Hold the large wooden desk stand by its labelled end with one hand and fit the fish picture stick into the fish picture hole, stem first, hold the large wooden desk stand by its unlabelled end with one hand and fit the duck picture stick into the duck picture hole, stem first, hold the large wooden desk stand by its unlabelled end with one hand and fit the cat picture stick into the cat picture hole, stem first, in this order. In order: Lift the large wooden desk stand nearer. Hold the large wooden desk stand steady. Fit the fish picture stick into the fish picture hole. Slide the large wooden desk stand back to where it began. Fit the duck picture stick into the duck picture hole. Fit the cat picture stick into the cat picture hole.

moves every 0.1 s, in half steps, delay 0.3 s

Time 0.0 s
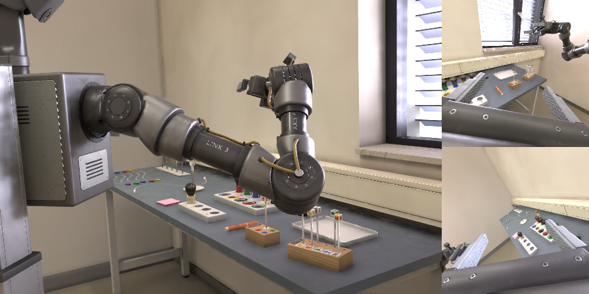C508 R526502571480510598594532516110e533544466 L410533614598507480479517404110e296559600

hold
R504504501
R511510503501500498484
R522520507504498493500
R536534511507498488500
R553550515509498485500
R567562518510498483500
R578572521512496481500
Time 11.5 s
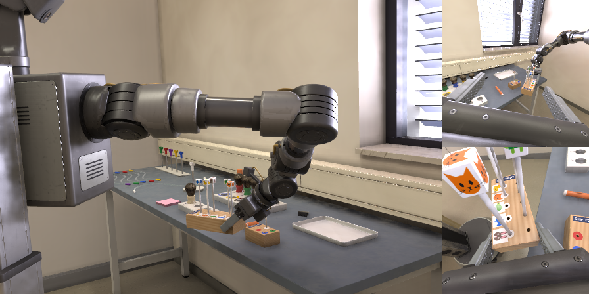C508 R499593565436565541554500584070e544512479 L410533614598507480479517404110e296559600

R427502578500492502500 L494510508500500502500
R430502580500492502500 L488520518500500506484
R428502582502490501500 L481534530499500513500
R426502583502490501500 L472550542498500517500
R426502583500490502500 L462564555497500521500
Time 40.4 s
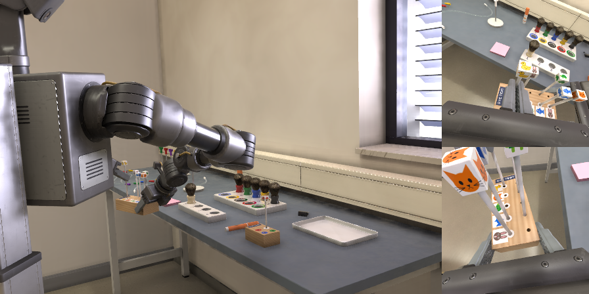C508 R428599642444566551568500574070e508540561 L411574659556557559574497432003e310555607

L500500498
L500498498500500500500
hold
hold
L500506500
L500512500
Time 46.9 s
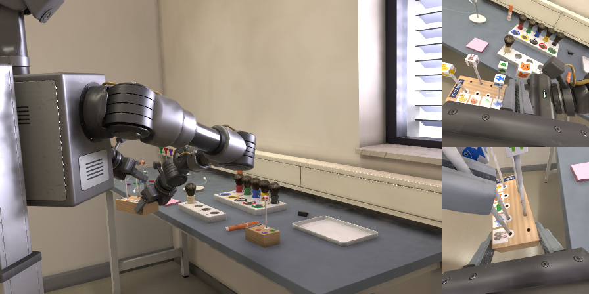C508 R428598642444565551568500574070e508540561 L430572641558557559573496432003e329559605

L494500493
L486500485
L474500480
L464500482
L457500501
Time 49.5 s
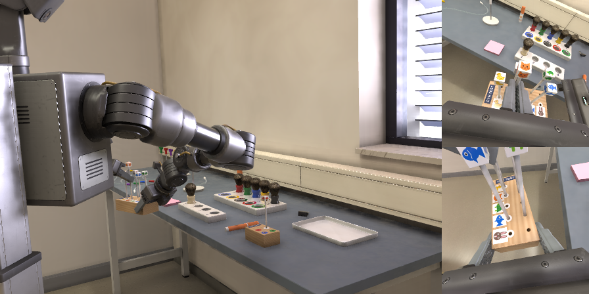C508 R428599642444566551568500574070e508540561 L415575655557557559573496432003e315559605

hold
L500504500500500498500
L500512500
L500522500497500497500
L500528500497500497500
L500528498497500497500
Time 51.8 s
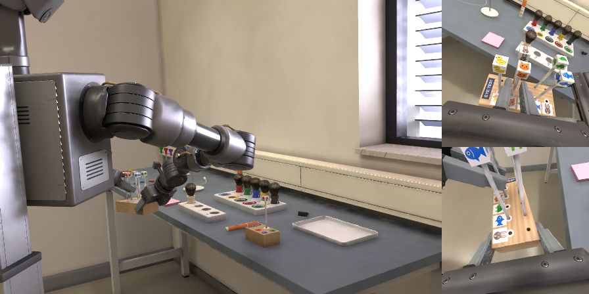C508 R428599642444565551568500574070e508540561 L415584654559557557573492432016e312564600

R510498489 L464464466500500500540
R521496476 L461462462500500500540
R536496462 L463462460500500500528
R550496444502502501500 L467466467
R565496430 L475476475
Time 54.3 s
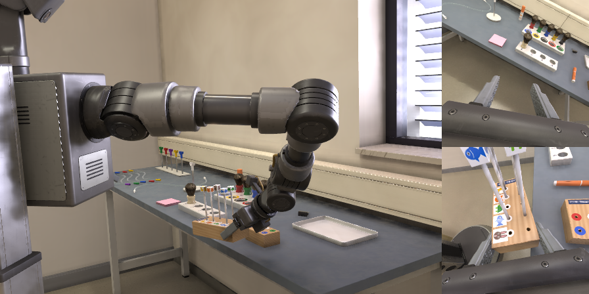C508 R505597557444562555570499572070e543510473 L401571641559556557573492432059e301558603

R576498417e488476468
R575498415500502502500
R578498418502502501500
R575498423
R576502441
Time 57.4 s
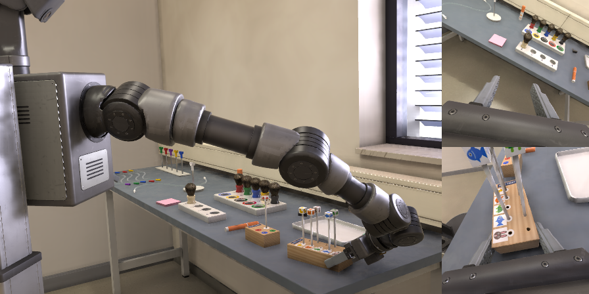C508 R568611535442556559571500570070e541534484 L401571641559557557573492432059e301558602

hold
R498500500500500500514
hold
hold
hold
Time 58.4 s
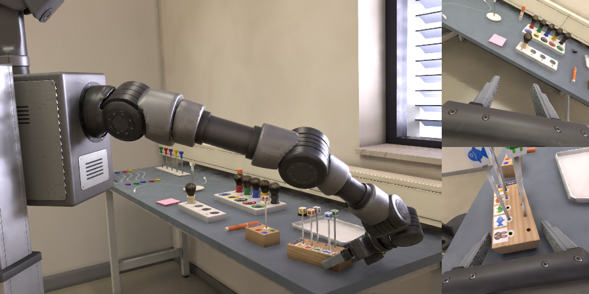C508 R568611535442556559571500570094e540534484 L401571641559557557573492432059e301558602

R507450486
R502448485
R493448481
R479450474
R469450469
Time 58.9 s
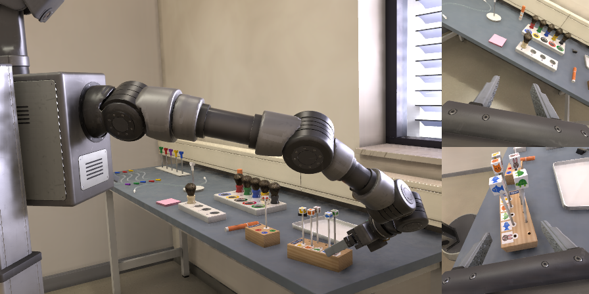C508 R569600533442556559571500570094e542526480 L401571641559556557573492432059e301558602

R464452466
R463454468
R469462475
R479474483
R489486488
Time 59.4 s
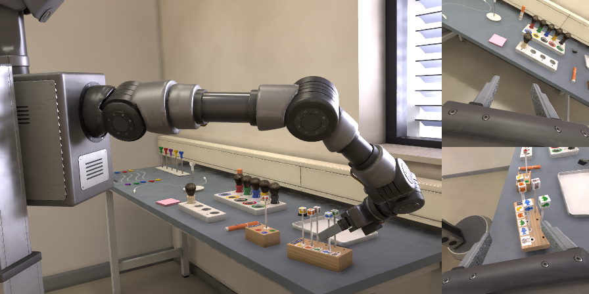C508 R564589526442557559571499570094e542508471 L401571641559556557573492432059e301558602

hold
hold
hold
hold
R503490495
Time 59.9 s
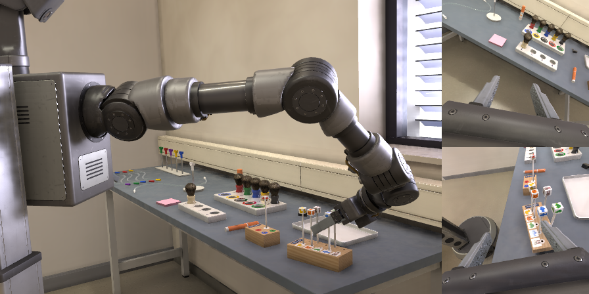C508 R559583522442556559571500570094e541499467 L401571641559556557573492432059e301558602

R512476489
R523456478
R531440467
R534430464
R532432465e490478476
R526448473e492484484
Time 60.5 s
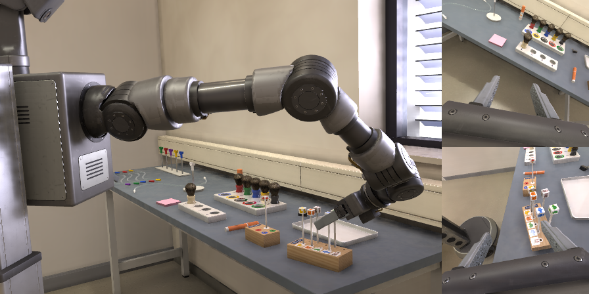C508 R562578520442556559571500570094e540498465 L401571641559557557573492432059e301558602

R516466483e496492491
R507486494e500500498
Re500498500
R500500500
hold
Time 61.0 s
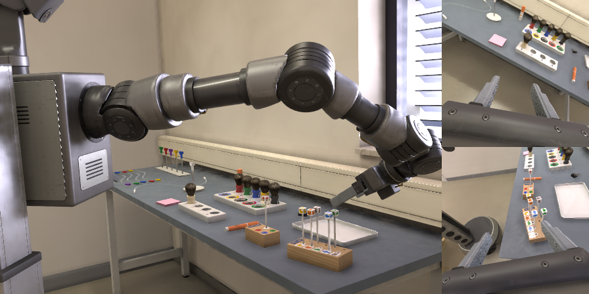C508 R569564512442556559571500570094e538493460 L401571641559556557573492432059e301558603

hold
hold
hold
hold
hold
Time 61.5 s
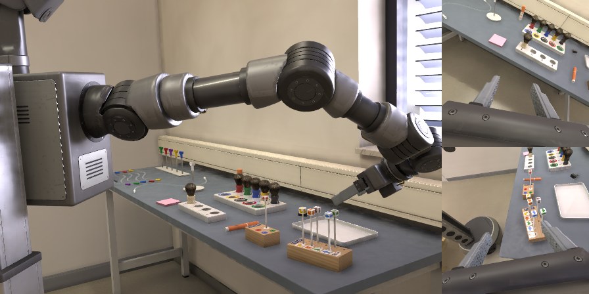C508 R569563512442556559571500570094e538493460 L401571641559557557573492432059e301558602

hold
hold
hold
hold
hold
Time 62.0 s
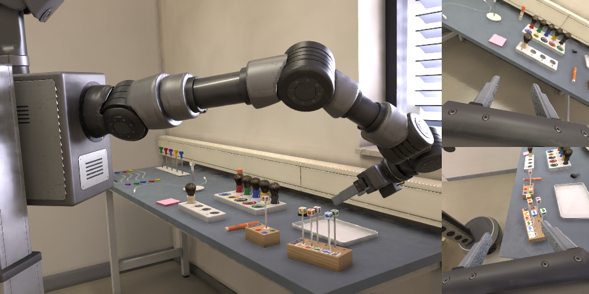C508 R569563512442556559571500570094e538493460 L401571641559556557573492432059e301558602

done
